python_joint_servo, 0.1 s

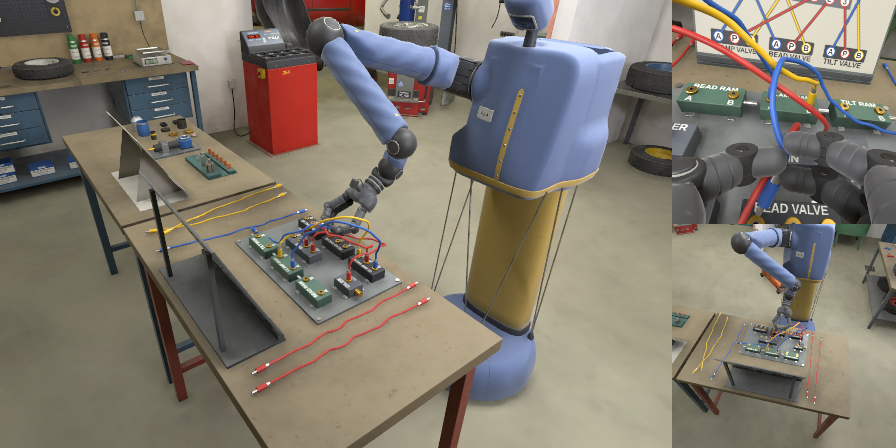R joints 110 18 -127 124 -75 -52 -71, 793 -85 109, 81 -8 -58, -4 -100 8, 0, tips 0 -9 159, 15 8 161, -15 7 158. Torso joints 692. Base. Camera 1507 855 830, -53 -68 -51, -79 61 1
arm.servo_j([1.919, 0.310, -2.221, 2.162, -1.304, -0.915, -1.231])
arm.gripper.move(0.000)
arm.move_thumb(0.000, -0.009, 0.159)
arm.move_index(0.015, 0.008, 0.161)
arm.move_middle(-0.015, 0.007, 0.158)
torso.move(0.692)
base.move(0.000, 0.000, 0.000)

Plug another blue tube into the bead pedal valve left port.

arm.servo_j([1.905, 0.307, -2.228, 2.156, -1.303, -0.936, -1.226])
arm.move_thumb(0.000, 0.010, 0.145)
arm.move_index(0.015, -0.010, 0.149)
arm.move_middle(-0.015, -0.005, 0.151)
